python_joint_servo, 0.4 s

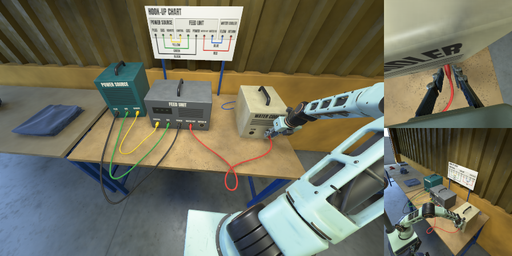R joints 58 41 32 100 -18 27 -22, 549 -281 72, 36 1 -93, 3 -100 0, 28. Torso joints 345. Base. Camera 0 143 662, 69 7 -72, 10 -100 0
arm.servo_j([1.010, 0.720, 0.559, 1.752, -0.314, 0.468, -0.391])
arm.gripper.move(0.028)
torso.move(0.345)
base.move(0.000, 0.000, 0.000)

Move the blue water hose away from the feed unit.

arm.servo_j([1.096, 0.567, 0.638, 1.905, -0.250, 0.453, -0.407])
arm.gripper.move(0.031)
